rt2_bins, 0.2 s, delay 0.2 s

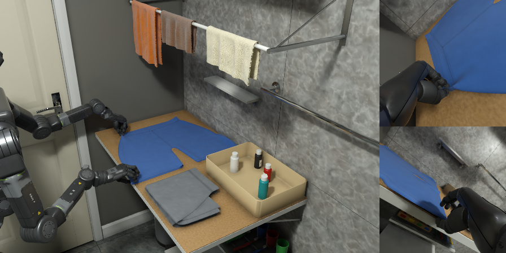R 488 -67 814, 64 0 -77, 77 0 64, 31, tips 15 32 124, 21 78 125, 4 79 125, -12 54 122, -28 57 109. L 611 363 817, 6 0 -100, -100 0 -6, 0, tips 15 -39 124, 22 -51 126, 5 -50 125, -12 -47 122, -28 -49 110. Base. Camera 25 -1398 1806, 45 76 -46, 86 -51 -1

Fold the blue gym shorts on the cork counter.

0 128 128 128 128 128 128 187 128 129 128 128 128 128 128 128 128 128 127 128 128 127 128 128 128 128 128 128 128 255 128 128 128 128 128 128 128 128 128 128 128 128 128 128 128 128 128 128
